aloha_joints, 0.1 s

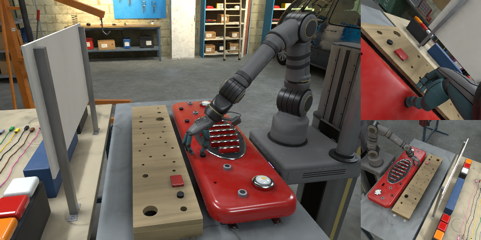R joints -32 4 -10 126 -39 20 56, 453 133 942, 0 0 -100, 100 0 0, 22, tips 12 22 104, 18 57 106, 3 56 105. Torso joints 520. Base. Camera 623 846 1374, -15 -90 -41, -99 16 0
[-0.556, 0.066, -0.169, 2.196, -0.684, 0.344, 0.974, 0.27, 0.012, 0.022, 0.104, 0.018, 0.057, 0.106, 0.003, 0.056, 0.105, 0.520, 0.000, 0.000, 0.000]

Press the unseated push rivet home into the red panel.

[-0.561, 0.085, -0.177, 2.203, -0.730, 0.325, 1.022, 0.27, 0.013, 0.021, 0.105, 0.018, 0.057, 0.106, 0.003, 0.056, 0.105, 0.519, 0.000, 0.000, 0.000]
